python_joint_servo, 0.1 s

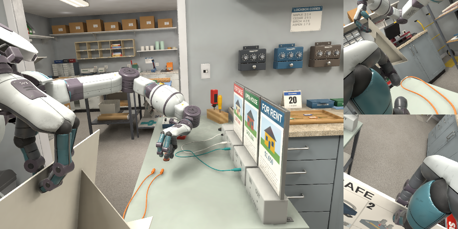R joints 1 85 64 128 87 -99 42, 491 -472 330, -13 1 -99, 98 -17 -13, 0, tips 21 44 152, 29 60 153, 4 62 153. L joints 126 43 -116 88 -10 71 77, 645 85 95, -31 -45 -84, 38 75 -54, 12, tips 24 -35 134, 26 -81 135, 9 -55 93. Torso joints 401. Base. Camera 707 -830 517, -2 97 -25, 100 1 -5
right.servo_j([0.021, 1.488, 1.109, 2.236, 1.518, -1.728, 0.730])
right.gripper.move(0.000)
right.move_thumb(0.021, 0.044, 0.152)
right.move_index(0.029, 0.060, 0.153)
right.move_middle(0.004, 0.062, 0.153)
left.servo_j([2.198, 0.757, -2.018, 1.543, -0.170, 1.245, 1.344])
left.gripper.move(0.012)
left.move_thumb(0.024, -0.035, 0.134)
left.move_index(0.026, -0.081, 0.135)
left.move_middle(0.009, -0.055, 0.093)
torso.move(0.401)
base.move(0.000, 0.000, 0.000)

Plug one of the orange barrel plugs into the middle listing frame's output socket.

right.servo_j([0.022, 1.489, 1.110, 2.235, 1.519, -1.729, 0.730])
right.move_thumb(0.023, 0.072, 0.141)
right.move_index(0.029, 0.041, 0.143)
right.move_middle(0.006, 0.053, 0.148)
left.servo_j([2.218, 0.693, -2.027, 1.508, -0.251, 1.349, 1.306])
left.move_index(0.026, -0.082, 0.135)
left.move_middle(0.009, -0.055, 0.092)
